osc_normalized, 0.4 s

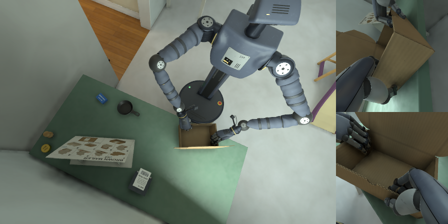R 471 -18 822, -28 30 -91, 81 59 -5, 0, tips 17 39 124, 22 51 124, 2 50 124, -12 50 120, -27 48 109. L 473 193 808, 53 2 -85, -49 82 -29, 20, tips 15 -43 121, 21 -78 125, 4 -78 124, -13 -79 121, -28 -80 110. Base. Camera 791 -95 1981, -27 -9 -96, -49 87 5

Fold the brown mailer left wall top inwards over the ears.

[0.000, -0.006, -0.001, 0.000, 0.000, 0.000, 1.00, 0.000, 0.000, 0.000, 0.000, 0.000, 0.000, 0.000, 0.000, 0.000, 0.000, 0.000, 0.000, 0.000, 0.000, 0.000, 0.011, -0.005, 0.010, 0.301, 0.167, -0.004, 0.76, -0.027, 0.149, 0.071, 0.004, -0.103, 0.018, -0.001, -0.042, 0.006, 0.000, -0.024, 0.005, 0.000, 0.004, -0.004, 0.000, 0.000, 0.000]
